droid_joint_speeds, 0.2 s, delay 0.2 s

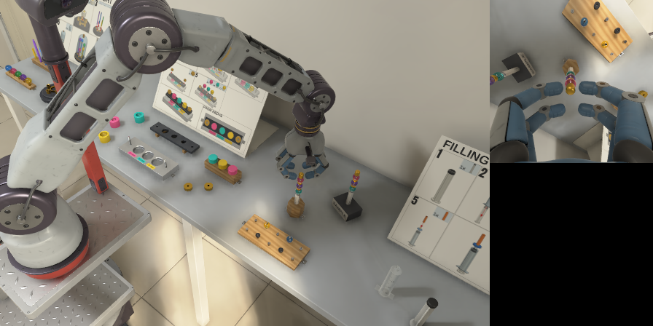R joints -56 38 88 0 55 -167, 640 514 939, 0 0 -100, -74 -67 0, 20, tips 18 -18 130, 18 18 131, -18 17 130, -18 -17 130. Torso joints 385. Camera 965 -155 1697, -43 57 -71, 79 62 2

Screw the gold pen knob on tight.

[0.00, 0.00, 0.00, 0.00, 0.00, 0.00, 0.93, 0.000, 0.007, 0.000, 0.000, -0.010, 0.001, 0.000, -0.008, 0.000, 0.000, 0.010, 0.000, 0.000]
